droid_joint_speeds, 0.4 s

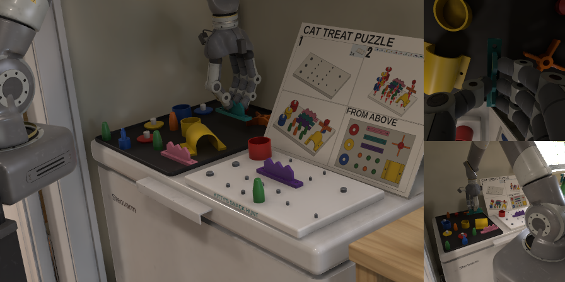R joints 8 32 -11 96 -9 61 -16, 611 -161 97, 1 0 -100, 92 -38 1, 3, tips 0 -14 176, 30 11 179, 0 12 178, -30 12 178. Torso joints 743. Base. Camera -756 -1031 591, 77 53 -35, 54 -84 -9

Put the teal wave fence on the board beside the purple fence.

[0.33, -0.17, -0.06, 0.21, 0.01, -0.04, -0.39, 1.00, 0.000, 0.000, 0.000, 0.000, 0.000, 0.000, 0.000, 0.000, 0.000, 0.000, 0.000, 0.000, 0.000, 0.000, 0.000, 0.000]
